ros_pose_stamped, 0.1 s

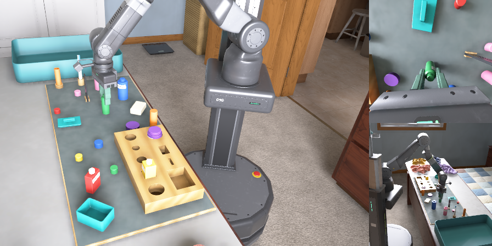R 204 -496 778, 0 0 -100, -77 -64 0, 27. Base. Camera 1246 -162 1400, -83 -3 -55, -8 99 8
pose: {position: {x: 0.2035, y: -0.4962, z: 0.7785}, orientation: {x: -0.907, y: 0.422, z: 0.000, w: 0.001}}
gripper: {position: 0.0268}
base: {forward: 0.0000, left: 0.0000, turn_left: 0.000}

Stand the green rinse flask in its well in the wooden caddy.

pose: {position: {x: 0.2041, y: -0.4957, z: 0.7846}, orientation: {x: -0.908, y: 0.420, z: 0.000, w: 0.002}}
gripper: {position: 0.0224}
base: {forward: -0.0001, left: 0.0000, turn_left: 0.000}
